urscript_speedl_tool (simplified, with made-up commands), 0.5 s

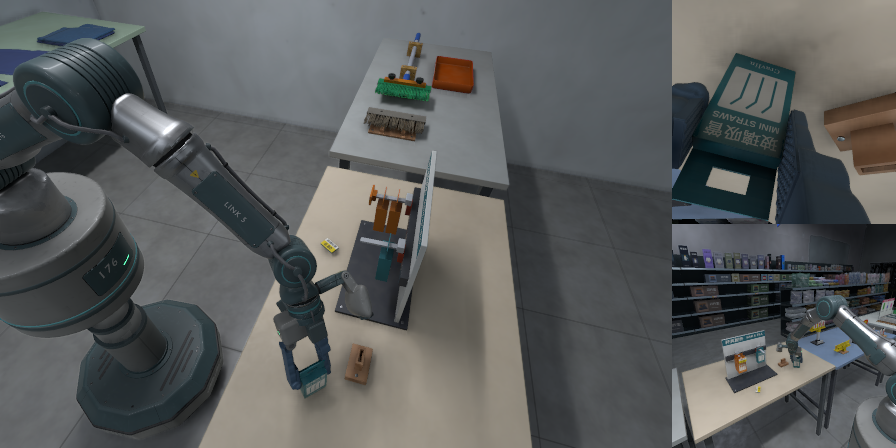R -1 699 254, 24 88 -40, 86 0 51, 51. Base. Camera 761, 3 73 68, 100 -4 0

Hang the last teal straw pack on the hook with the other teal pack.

speedl(in_tool([0.029, 0.069, -0.133, -0.11, 0.00, -0.21]), a=5)
rq_move(108)
set_base([0.000, 0.000, 0.000])
